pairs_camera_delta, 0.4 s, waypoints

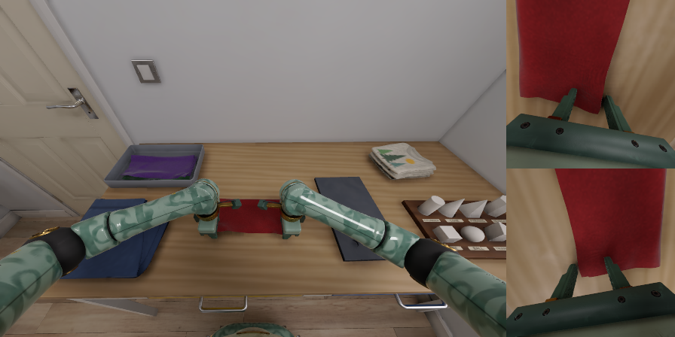R 110 207 610, -1 64 77, -1 -77 64, 50. L -133 206 612, 0 65 76, 0 76 -65, 50. Base. Head 0 46. Camera 598, 0 -70 -72

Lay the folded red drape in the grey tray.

R: position x=+0 y=+1 z=+5 rotation rx=-0.5 ry=+0.0 rz=+0.0 grip=-10 | L: position x=+1 y=+1 z=+5 grip=-12 | base forward=+0 left=+0 turn_left=+0.0
